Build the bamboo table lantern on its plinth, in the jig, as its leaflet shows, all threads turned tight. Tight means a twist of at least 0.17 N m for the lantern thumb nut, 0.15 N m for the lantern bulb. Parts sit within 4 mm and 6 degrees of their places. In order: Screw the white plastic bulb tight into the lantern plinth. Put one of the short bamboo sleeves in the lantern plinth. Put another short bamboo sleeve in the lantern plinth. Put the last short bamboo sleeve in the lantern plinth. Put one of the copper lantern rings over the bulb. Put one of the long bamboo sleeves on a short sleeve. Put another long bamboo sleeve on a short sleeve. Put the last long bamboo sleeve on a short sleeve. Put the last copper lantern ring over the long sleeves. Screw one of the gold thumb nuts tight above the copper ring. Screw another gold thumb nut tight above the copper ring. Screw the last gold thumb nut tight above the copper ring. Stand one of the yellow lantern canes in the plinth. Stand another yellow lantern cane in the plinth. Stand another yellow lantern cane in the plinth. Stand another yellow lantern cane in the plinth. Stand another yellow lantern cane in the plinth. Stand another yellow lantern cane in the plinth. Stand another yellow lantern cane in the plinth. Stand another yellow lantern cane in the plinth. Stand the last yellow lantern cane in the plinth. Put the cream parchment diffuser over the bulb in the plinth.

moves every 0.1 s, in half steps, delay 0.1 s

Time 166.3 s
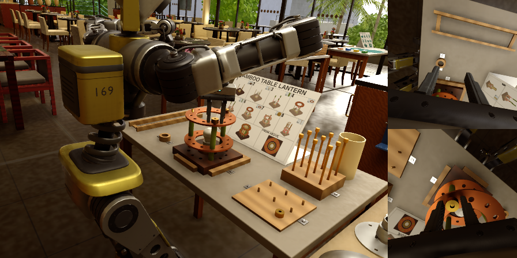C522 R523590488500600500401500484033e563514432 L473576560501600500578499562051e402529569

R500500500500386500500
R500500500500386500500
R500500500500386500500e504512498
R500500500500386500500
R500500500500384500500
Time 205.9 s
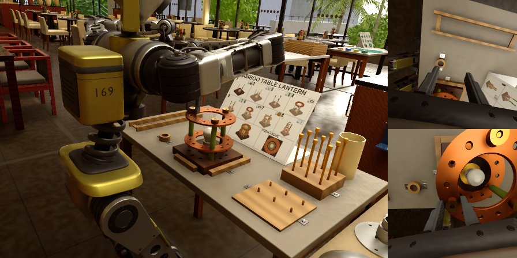C522 R504590513500600500589500454034e551524459 L473576560501600500578499562051e402529570

R500502500500384500500
R500500500500384500500
R500500500500392500484
R500500500500430500500
hold
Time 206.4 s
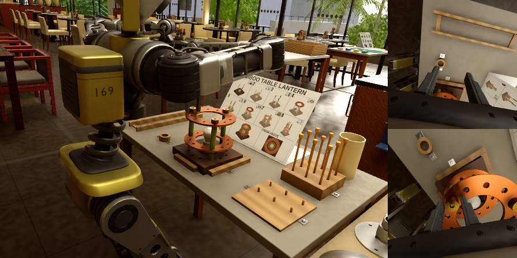C522 R504590512500600500586500551023e552528459 L473576560501600500578499562051e402529570

hold
R500500500500500500493
R500500500500500500504
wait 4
R500502500500548500500
R500502500500596500500e496486502
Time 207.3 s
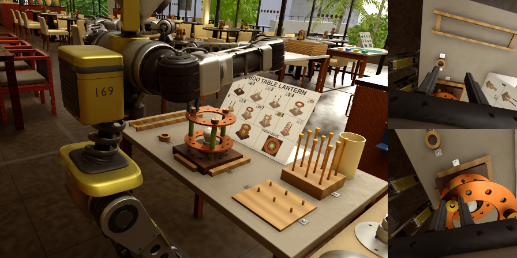C522 R504590512500600500585500552023e552528459 L473576560501600500578499562051e402529570

R500502500500614500500
R500502500500614500500
R500502500500616500500
R500502500500616500500
R500502500500616500500
